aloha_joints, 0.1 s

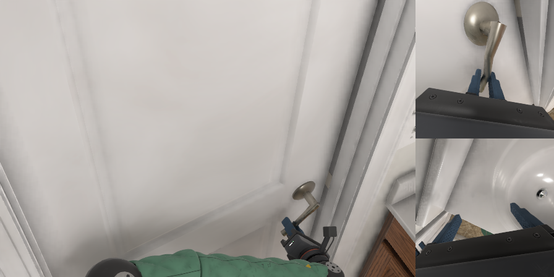R joints 116 22 -95 85 -67 97 -117, 795 14 989, 0 0 -100, 0 -100 0, 110. L joints -29 125 27 140 40 -86 71, 658 402 874, 76 52 -38, 16 -72 -67, 18. Torso joints 353. Camera -144 375 2328, 56 17 -81, 30 -95 1
[-0.499, 2.187, 0.478, 2.438, 0.690, -1.505, 1.231, 0.16, 2.026, 0.390, -1.657, 1.484, -1.162, 1.692, -2.041, 1.00, 0.353]

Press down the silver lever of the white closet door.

[-0.502, 2.185, 0.488, 2.454, 0.696, -1.500, 1.245, 0.00, 2.026, 0.390, -1.657, 1.483, -1.162, 1.692, -2.042, 1.00, 0.352]
